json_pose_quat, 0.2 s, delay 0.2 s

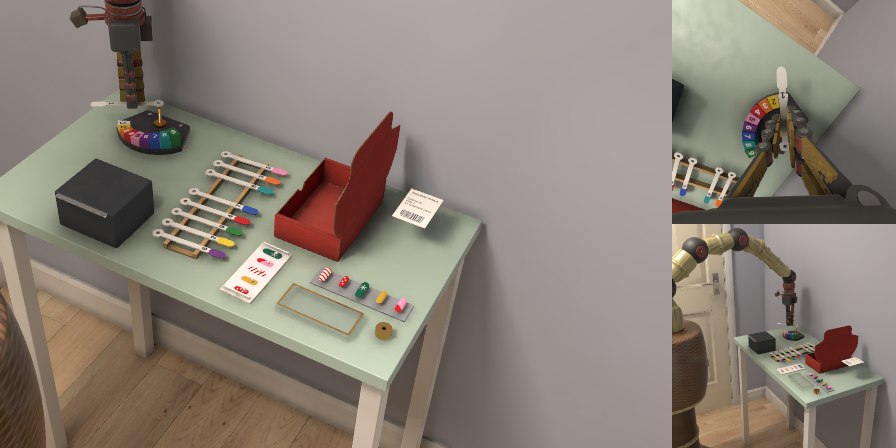R 737 278 77, 1 0 -100, 74 67 1, 8. Camera -262 -800 1043, 65 39 -66, 57 -82 8
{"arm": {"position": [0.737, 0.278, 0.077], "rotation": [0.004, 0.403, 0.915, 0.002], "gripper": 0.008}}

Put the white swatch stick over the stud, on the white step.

{"arm": {"position": [0.737, 0.278, 0.071], "gripper": 0.000}}
